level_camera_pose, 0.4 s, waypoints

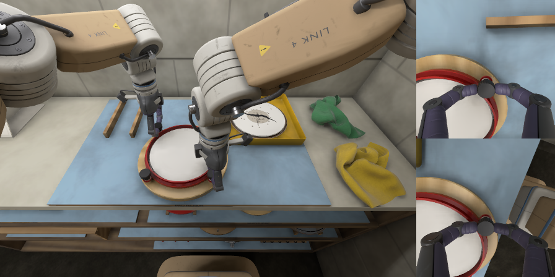R 12 419 234, 0 100 0, 23 0 -97, 22, tips 0 -20 130, 0 19 130. L -163 421 409, 0 100 -1, -1 1 100, 23, tips 0 21 130, 0 -18 130. Base. Head 0 49. Camera 484, 0 75 66, 100 0 0
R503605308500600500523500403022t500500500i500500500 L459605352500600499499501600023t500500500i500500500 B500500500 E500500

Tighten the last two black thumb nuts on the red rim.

R503605309500600500515500401006t500526482i500463468 L459605352500600500505500600005t500473482i500537470 E501500
